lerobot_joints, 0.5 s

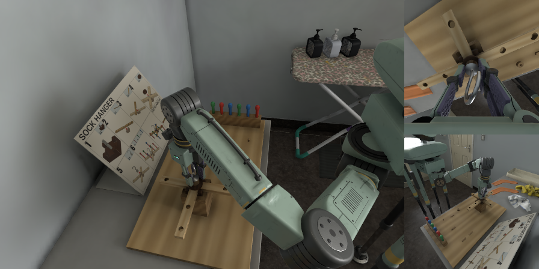R joints -55 108 67 97 -111 -109 168, 689 22 175, 0 0 -100, -61 -79 0, 26. Torso joints 591. Base. Camera 600 451 757, 9 -71 -70, -100 -4 -9
{"j1.pos": -54.5, "j2.pos": 107.5, "j3.pos": 67.1, "j4.pos": 97.4, "j5.pos": -111.4, "j6.pos": -109.3, "j7.pos": 167.5, "grip.pos": 22, "t1.pos": 590.9, "forward.pos": 0.0, "left.pos": 0.0, "turn_left.pos": 0.0}

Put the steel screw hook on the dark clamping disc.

{"j1.pos": -54.6, "j2.pos": 107.4, "j3.pos": 67.2, "j4.pos": 97.5, "j5.pos": -111.3, "j6.pos": -109.3, "j7.pos": 167.5, "grip.pos": 35, "t1.pos": 590.9, "forward.pos": 0.0, "left.pos": 0.0, "turn_left.pos": 0.0}
